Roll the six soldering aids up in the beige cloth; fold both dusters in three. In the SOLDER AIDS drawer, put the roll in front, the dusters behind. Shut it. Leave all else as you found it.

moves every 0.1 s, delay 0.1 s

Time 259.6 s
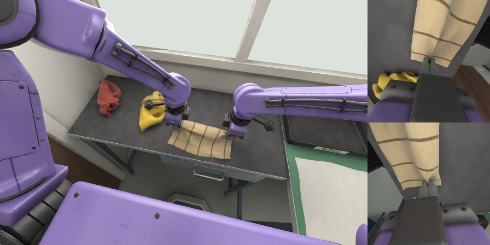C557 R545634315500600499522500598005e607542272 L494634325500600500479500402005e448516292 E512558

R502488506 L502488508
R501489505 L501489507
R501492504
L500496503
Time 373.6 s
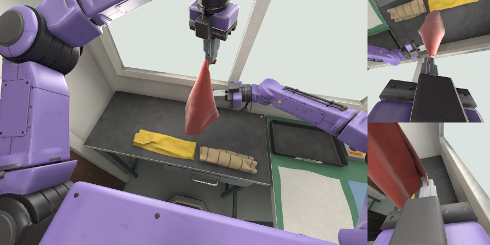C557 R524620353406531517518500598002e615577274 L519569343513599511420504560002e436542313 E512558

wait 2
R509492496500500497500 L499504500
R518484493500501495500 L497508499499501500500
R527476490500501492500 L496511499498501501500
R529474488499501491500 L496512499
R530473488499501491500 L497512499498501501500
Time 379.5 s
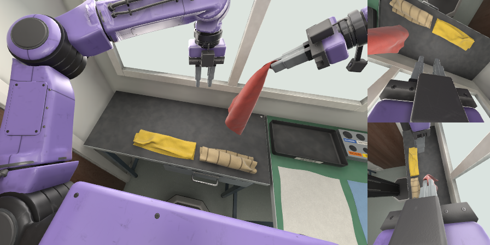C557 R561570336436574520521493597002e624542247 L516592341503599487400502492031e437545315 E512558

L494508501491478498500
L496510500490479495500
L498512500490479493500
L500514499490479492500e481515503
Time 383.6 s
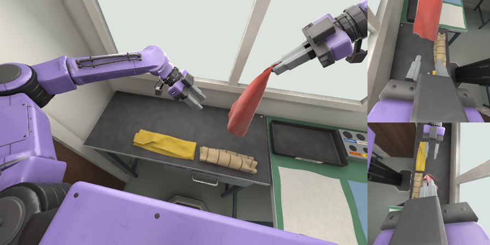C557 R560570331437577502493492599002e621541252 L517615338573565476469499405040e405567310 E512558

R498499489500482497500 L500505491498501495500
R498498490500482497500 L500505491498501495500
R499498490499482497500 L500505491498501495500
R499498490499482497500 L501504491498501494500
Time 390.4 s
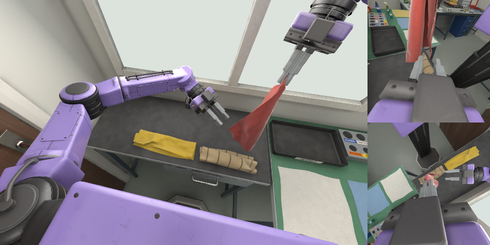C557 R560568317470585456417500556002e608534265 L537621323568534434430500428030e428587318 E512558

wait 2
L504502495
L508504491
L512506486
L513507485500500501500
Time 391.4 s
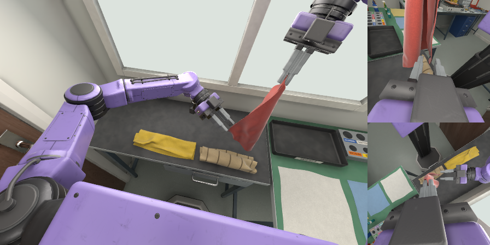C557 R560568317470585456417500556002e608534265 L543624316567534434430500428030e431588318 E512558

L509505490
L505503494
hold
L500500499500500500491
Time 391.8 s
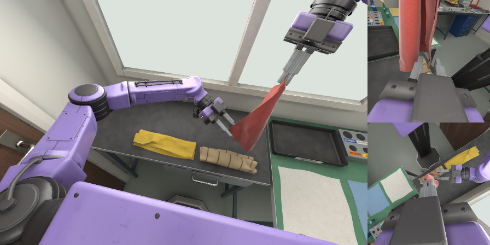C557 R560568317470585456417500556002e608534265 L546625313567534434430499428030e433589318 E512558

hold
hold
hold
L500500500500500500492
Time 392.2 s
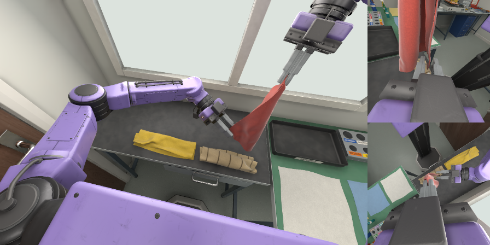C557 R560568317470585456417500556002e608534265 L546625313567534434430499428021e433589318 E512558

hold
L500500500500500500487
hold
hold
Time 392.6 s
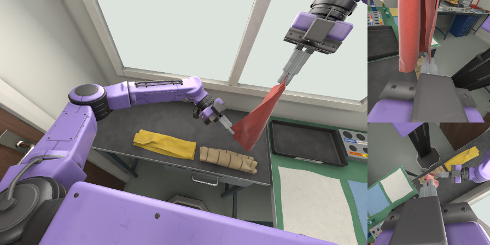C557 R560568317470585456417500556002e608534265 L546625313567534434430499428002e433589318 E512558

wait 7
R504502499501506499500 L496494503503497503500
R509504499501512498500 L492489506506494507500
R514506499502517498500 L488483508508492510500e479472501
R516507498502518497500 L487482508509491511500
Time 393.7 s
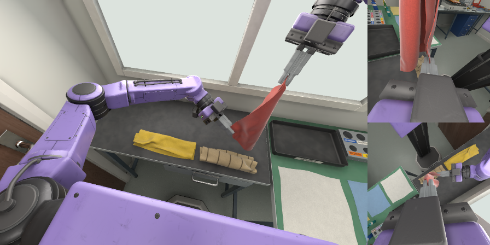C557 R562569317467586460423501564002e611535262 L544623315568541439434499425002e429584319 E512558

R516507498502519497500 L487481509509491511500
R516507499502519497500e519510481 L487482510509491511500
R516507500502520497500 L486482510509491512500
R516507500502520497500 L486481510509491512500
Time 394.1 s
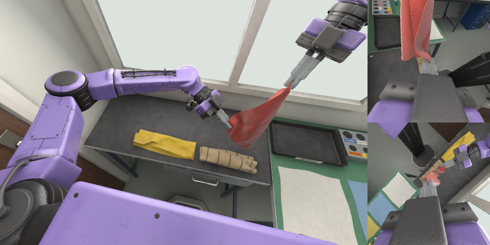C557 R567571317463588469438501579002e617538257 L540617318568554451442499419002e424574318 E512558

R516507499502520497500 L486481509509491512500
R516507499502520497500 L487480509509491512500
R515509499502519497500 L488480509508491512500
R515510500502519497500 L489479510507491512500
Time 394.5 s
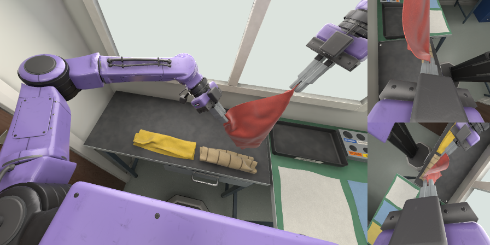C557 R571573317460589479454501589002e622540250 L536611320565566461449500414002e421561316 E512558

R514512501502519497500 L490478511507491513500
R514513501501520497500 L491477510506491513500
R513514501501520496500 L492477510506491514500
R513515501500520496500 L493476510505491514500
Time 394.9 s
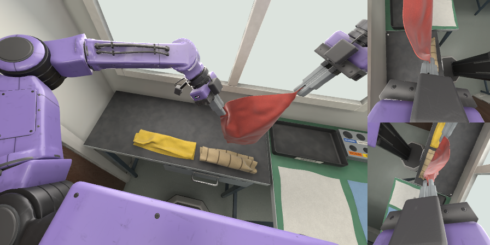C557 R576577317460591489474501597002e625543245 L533604323558577473458499409002e422549313 E512558

R512515502500520496500 L493476510505491514500
R512515502500520497500 L493475511505491513500
R512515502501520497500 L493475511506490513500e512471488
R512515501501519497500 L493475510506490513500
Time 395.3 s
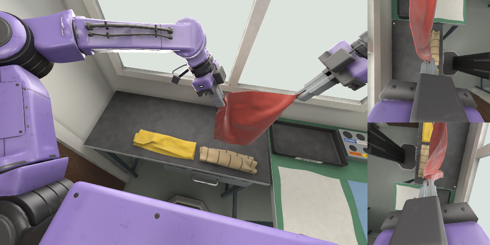C557 R580582318462592497496501600002e628545240 L530597327548586482467499406002e425539310 E512558

R512515501501519496500 L493475509505491514500
R512515501500518497500 L493476509505491513500
R509511501500514497500 L495482507503494510500
hold
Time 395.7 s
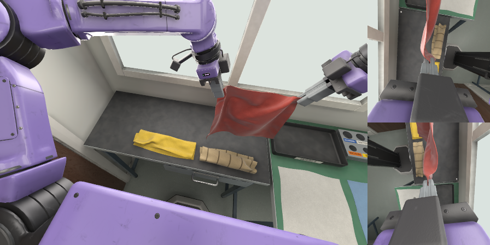C557 R584587318466594506518500598002e630548236 L528589330535593492478500403002e430531306 E512558

hold
hold
hold
hold
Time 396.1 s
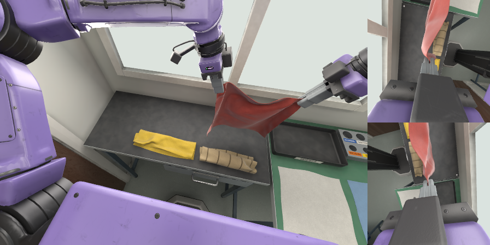C557 R585588318467594507521500598002e630548236 L528588330533594493479500402002e431530305 E512558

hold
L500500499501499500500
L500500500
hold
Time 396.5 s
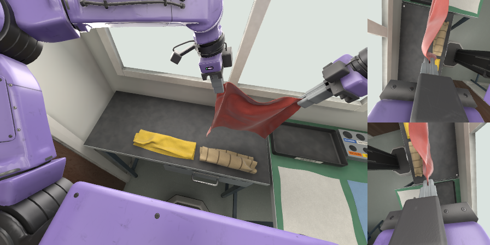C557 R584588318467594507521500598002e630548236 L528588330533594494479501402002e431530305 E512558

hold
hold
hold
hold
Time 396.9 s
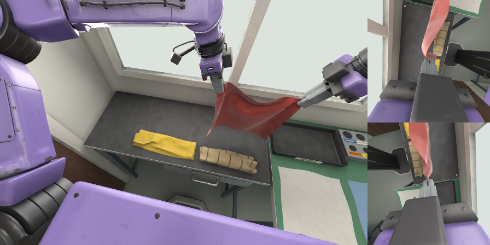C557 R584588318467594507521500598002e630548236 L528588331533594494479501402002e431530305 E512558

hold
hold
hold
hold
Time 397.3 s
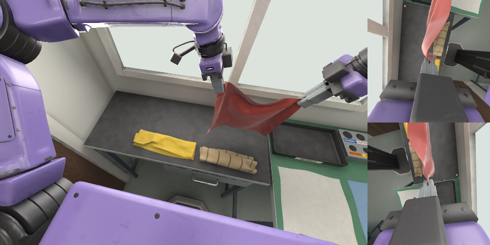C557 R584588318467594507521500598002e630548236 L528588331533594494479501402002e431530305 E512558

hold
hold
hold
hold
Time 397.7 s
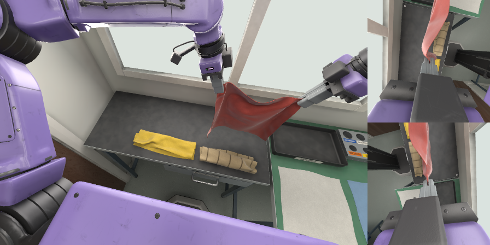C557 R584588318467594507521500598002e630548236 L528588331533594494479501402002e431530305 E512558

hold
hold
hold
hold
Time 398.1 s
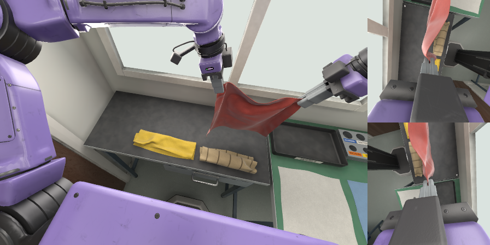C557 R584588318467594507521500598002e630548236 L528588330533594494479501402002e431530305 E512558

hold
hold
hold
hold
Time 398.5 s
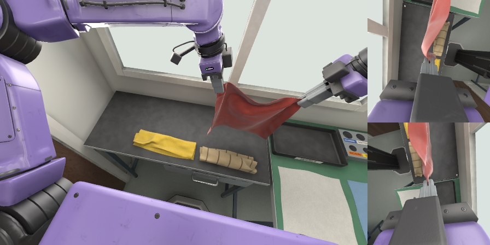C557 R584588318467594507521500598002e630548236 L528588331533594494479501402002e431530305 E512558

hold
hold
hold
hold
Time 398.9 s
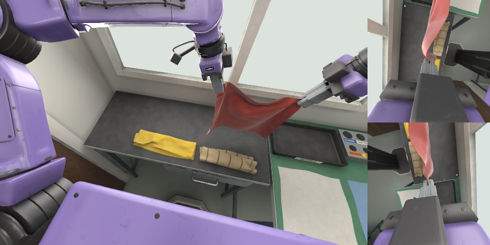C557 R584588318467594507521500598002e630548236 L528588331533594494479501402002e431530305 E512558

hold
hold
hold
hold
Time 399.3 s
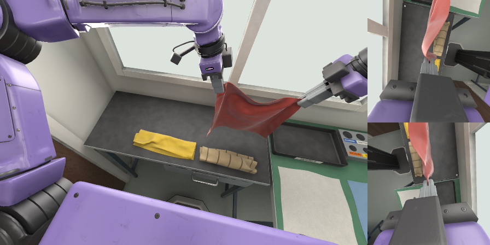C557 R584588318467594507521500598002e630548236 L528588331533594494479501402002e431530305 E512558

hold
hold
hold
R500507497e503508498 L497507498
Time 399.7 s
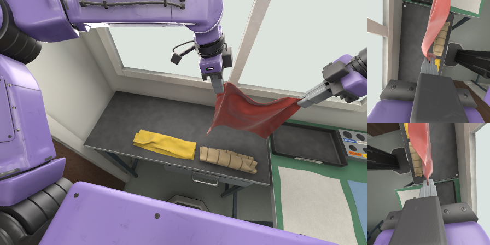C557 R584588318467594507521500598002e630548236 L528588331533594494479501402002e431530305 E512558

R499514495 L494514496
R499520493 L492520495
R499521492 L491522494
R499521492 L491522494499500500500
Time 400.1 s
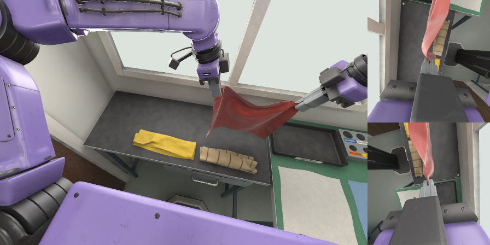C557 R584593317467594507521500598002e631551234 L526592329533594494479501402002e429531305 E512558

R499522492 L491522494
R499522492 L491522494
R499522492 L491522495
R499522492 L491522494
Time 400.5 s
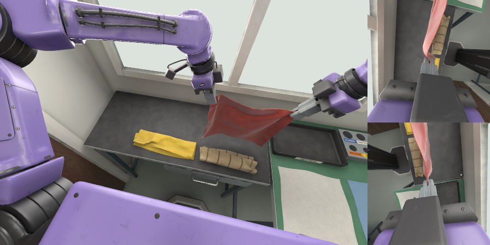C557 R584600314467594507521500598002e632555232 L523600327534594493479500402002e426533306 E512558

R499522492 L490522494
R499522493 L491522495e492508503
R499522495 L492523497e493509504
R500522501502500500500 L495523502502500500500e496509505
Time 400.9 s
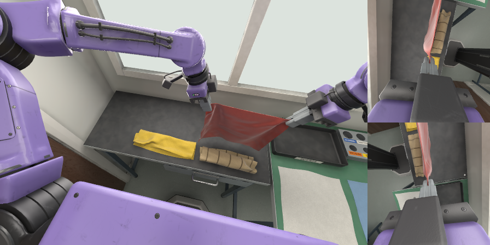C557 R584607312467594507521500598002e634558230 L520608326533594493479500402002e424535307 E512558

R502521507503500500500 L498521508504500499500
R503521512505500499500 L501520512505500499500
R504519514505501499500 L502519515506499499500
R504519515506501499500 L503519516506499499500
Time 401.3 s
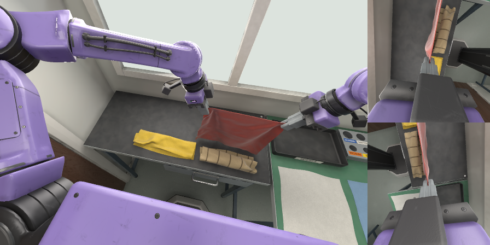C557 R584614315467594511521496598002e634560231 L520614329534594498479505402002e424537308 E512558

R504518516506501499500 L503519516506499499500
R505519517506500498500 L504519517506500498500
R505520518507500498500 L504519518507500498500
R505521520507500497500 L504520520508500499500
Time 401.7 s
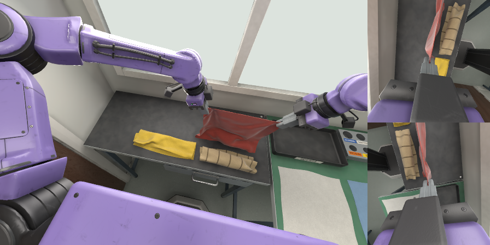C557 R585620320468594516521490597002e633560233 L521620334535593503479511403002e426539310 E512558

R505521521508501497500 L504521521508499499500
R505521521509501497500 L504521522509499499500
R505521521509501497500 L504521522509499499500e510507506
R505521522509501497500 L504521522509500499500
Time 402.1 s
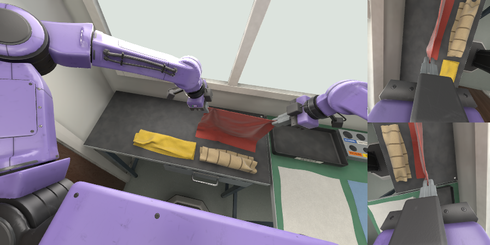C557 R587627327472592525521480596002e633561236 L523627341536592512480521404002e430541312 E512558

R505522522509501496500e499505510 L504521522509499499500
R505522522509501496500 L505521522509499499500
R505522522509501496500 L505522522509499499500
R506521522509500497500 L505521522510500499500
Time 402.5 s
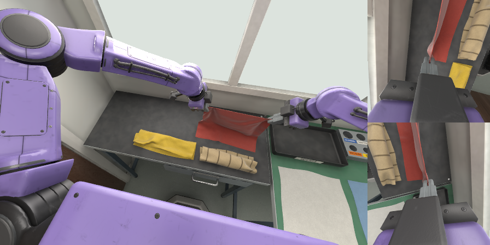C557 R588633333475591533521472594002e633562240 L524633347537591520481528406002e434543313 E512558

R505521521509500497500 L504521522510500499500
R505521521509500497500 L504521522510500499500
R505521521509501497500 L504521522509499499500
R505521521509501496500 L505520522509499500500
